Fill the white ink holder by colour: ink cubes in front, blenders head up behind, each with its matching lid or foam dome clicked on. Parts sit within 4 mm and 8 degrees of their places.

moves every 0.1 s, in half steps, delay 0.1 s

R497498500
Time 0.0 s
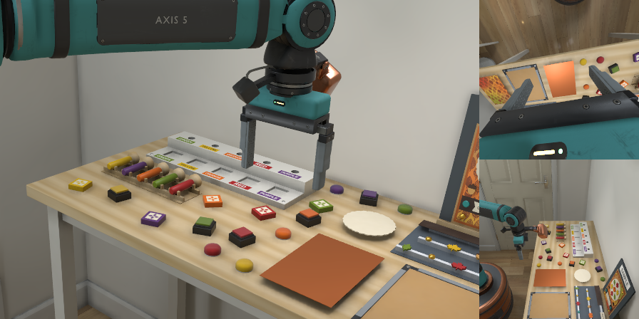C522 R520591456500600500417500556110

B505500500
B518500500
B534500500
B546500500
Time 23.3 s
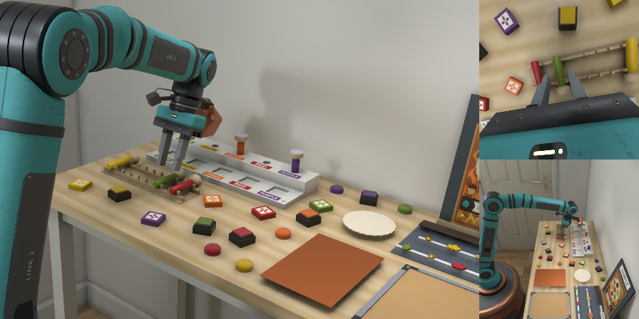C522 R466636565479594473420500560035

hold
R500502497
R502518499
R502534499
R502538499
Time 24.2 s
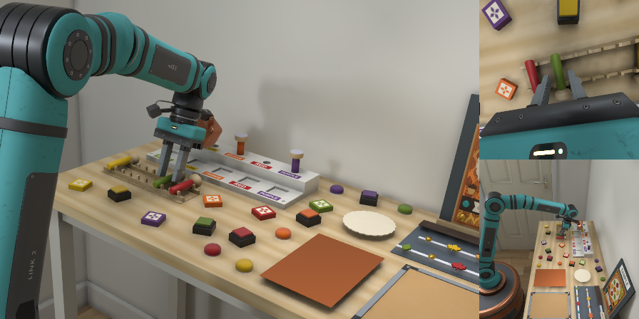C522 R466643566479594473420500560035

hold
hold
R500498497500500500474
hold
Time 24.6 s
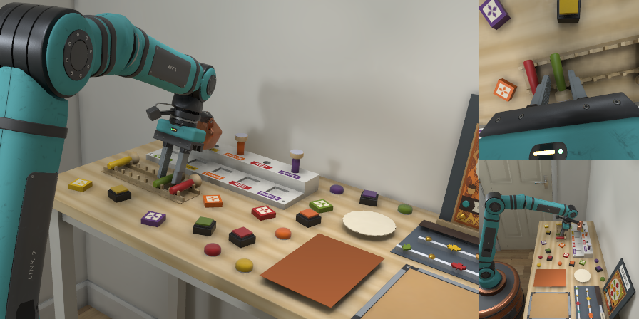C522 R466644565480594473420500560035

hold
hold
R500494500
R502482499
R501464502504500495500
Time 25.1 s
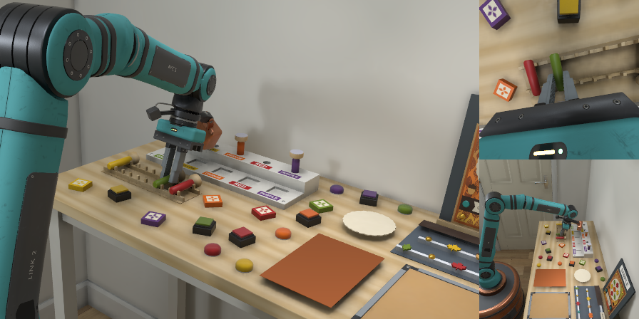C522 R466644565480594473420500560017

R504440515517504480500
R505422534534510462500
R511414564549514446500
R515416591559516436500
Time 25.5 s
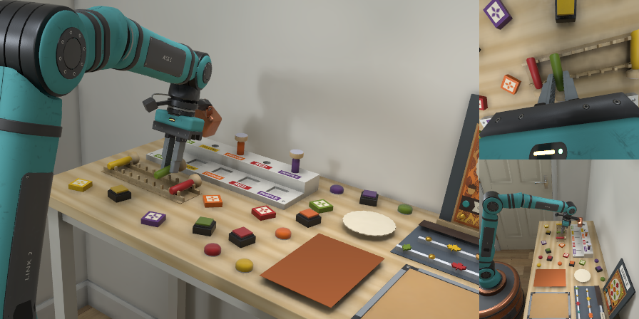C522 R467637568487597480421503562017

R519426616563518431500
R520436627566518428500
R520446634568518427500
R522456636568516427500
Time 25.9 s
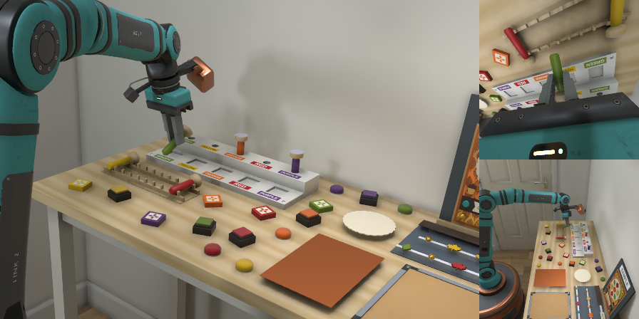C522 R470625584523597511430509571017

R520466634565516429500
R518474631563514433500
R514486626559514436500
R514500622558514437500
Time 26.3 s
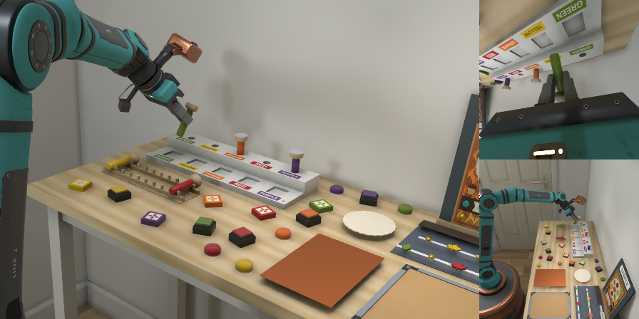C522 R474619605560571536442508581017

R510516597547510450500
R505530564534506465500
R502530529520502480500
R502524509
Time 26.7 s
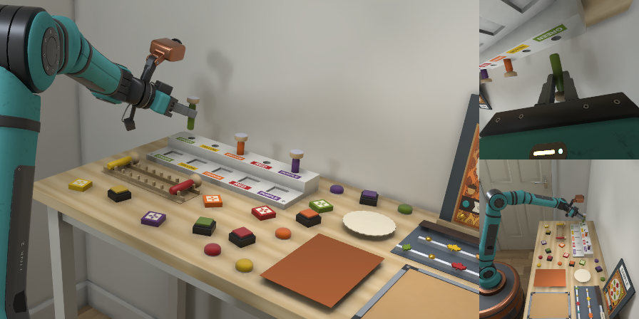C522 R476621622579539547449501586017

hold
hold
hold
hold
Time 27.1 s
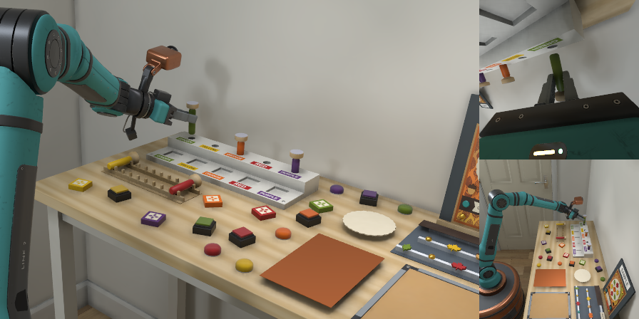C522 R476624623581534548449500586017

hold
R499506498498500501500
R500516497
R500528497
R502534499
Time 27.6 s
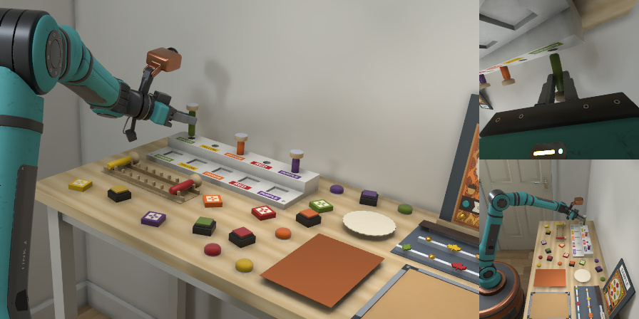C522 R476626624581535548449500586017

R502538499
R500540497
R500534497
R500524497
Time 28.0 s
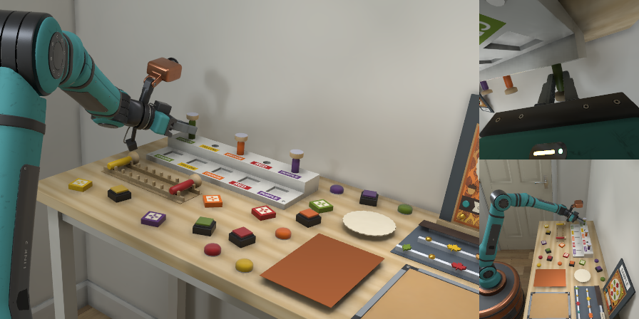C522 R476633624581535548449500586017

hold
hold
hold
hold
R500498497500500500517
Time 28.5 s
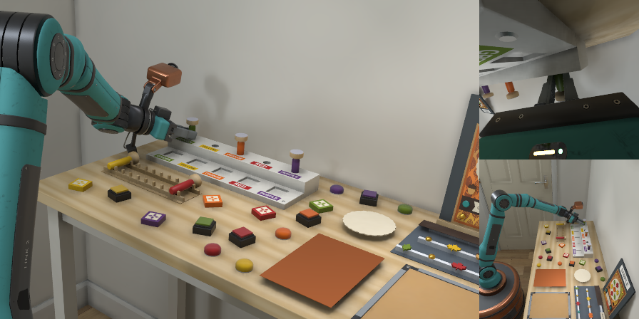C522 R476635624581535548449500586017

hold
hold
hold
hold
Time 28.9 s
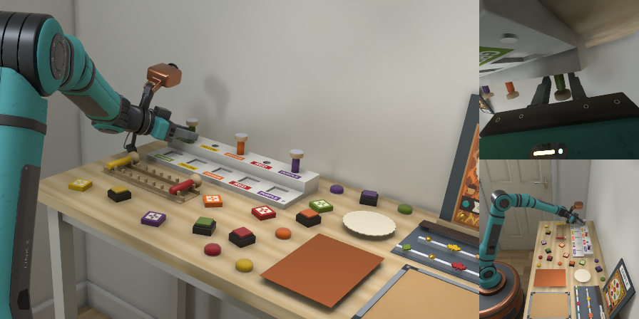C522 R476636624581535548449500586034

hold
R488490491
R474486482497500502500
R458480467483496518500
